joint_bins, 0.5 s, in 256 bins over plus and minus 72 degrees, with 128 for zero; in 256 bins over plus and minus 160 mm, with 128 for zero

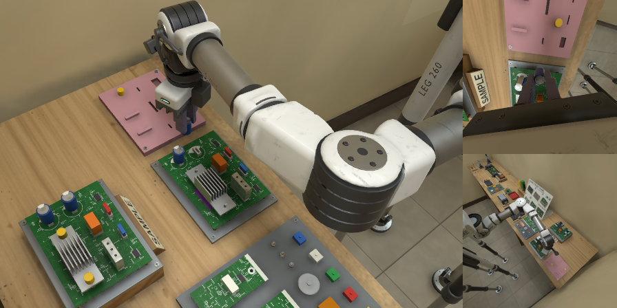R joints 0 98 95 102 83 83 -30, 560 -392 73, -1 0 -100, -95 -32 0, 20. Torso joints 600. Base. Camera 902 83 758, -42 -42 -80, -77 64 7

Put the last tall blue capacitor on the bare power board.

121 133 131 137 126 122 36 21 128 128 128 128
